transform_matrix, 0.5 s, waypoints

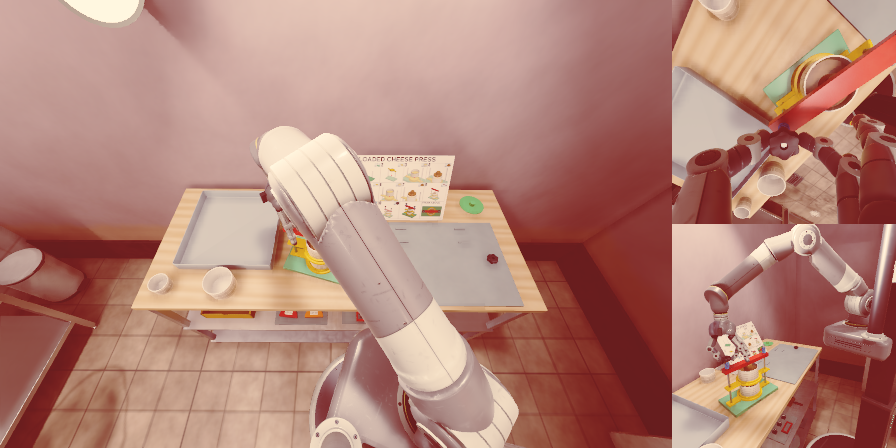R 442 508 278, 0 -1 -100, -61 -80 0, 34, tips 0 -29 175, 30 97 176, 0 28 178, -30 96 176. Base. Head 19 55. Camera 8 181 982, 54 19 -82, 33 -94 0
matrix: 0.796 -0.605 0.000 0.442 -0.605 -0.796 -0.006 0.508 0.003 0.004 -1.000 0.278; gripper: 0.034; thumb: 0.000 -0.029 0.175; index: 0.030 0.097 0.176; middle: 0.000 0.028 0.178; ring: -0.030 0.096 0.176
base: 0.000 0.000 0.000
head: 0.339 0.966

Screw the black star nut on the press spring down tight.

matrix: 0.794 -0.608 0.000 0.442 -0.608 -0.794 -0.005 0.509 0.003 0.004 -1.000 0.278; gripper: 0.050; thumb: 0.000 -0.038 0.175; index: 0.030 0.113 0.167; middle: 0.000 0.036 0.178; ring: -0.030 0.112 0.167
